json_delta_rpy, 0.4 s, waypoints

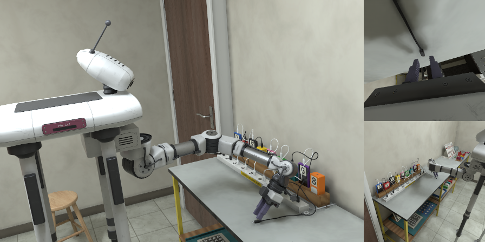R 661 -204 39, -57 13 -81, -23 -97 0, 27. Base. Camera -45 -1393 822, 32 91 -26, 93 -35 -10

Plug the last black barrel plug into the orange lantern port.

{"arm": {"position": {"x": 1.4, "y": 0.3, "z": -16.8}, "rotation": {"roll": 0.0, "pitch": -0.1, "yaw": 0.0}}}
